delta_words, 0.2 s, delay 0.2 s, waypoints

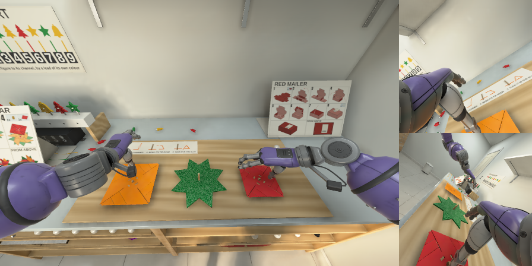R 203 415 273, -28 94 19, -92 -32 22, 96, tips 15 -12 123, 24 105 124, 6 106 125, -10 40 66. L -242 375 329, -5 91 42, 9 42 -90, 96, tips 15 12 123, 24 -105 124, 6 -106 125, -10 -40 66. Base. Head 0 41. Camera 512, 0 65 76, 100 0 0

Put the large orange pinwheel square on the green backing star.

R up 7 near 18 tipnear 6 ccw 1 tipleft 3t500500500i499500500r500500501 L up 1 away 1 tipaway 0t500500500i499500500m500500500r500500500 B500500500 E501500
